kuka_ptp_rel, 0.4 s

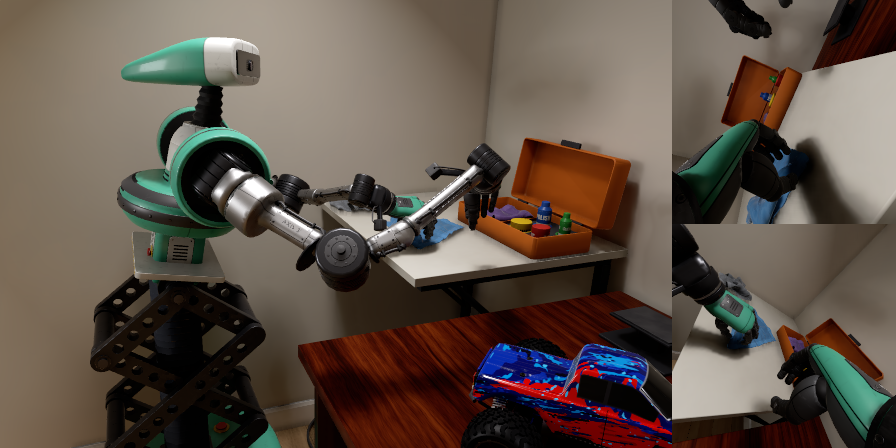R joints 61 47 -16 81 92 -84 -47, 601 -287 129, 18 23 -96, 46 84 29, 26, tips 15 26 124, 21 67 125, 4 67 126, -12 68 121, -28 69 109. L joints 68 -2 -69 88 -6 -93 42, 574 -100 30, 41 35 -84, -90 32 -31, 28, tips 15 -25 124, 21 -68 126, 4 -68 126, -12 -69 122, -27 -71 110. Torso joints 189. Base. Camera -102 -1298 498, 33 89 -31, 94 -35 1

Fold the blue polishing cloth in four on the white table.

R: GRIP(26.1)
L: PTP_REL {A1 0.24, A2 -0.06, A3 0.34, A4 0.29, A5 0.17, A6 -0.40, A7 -0.39}
L: GRIP(28.0)
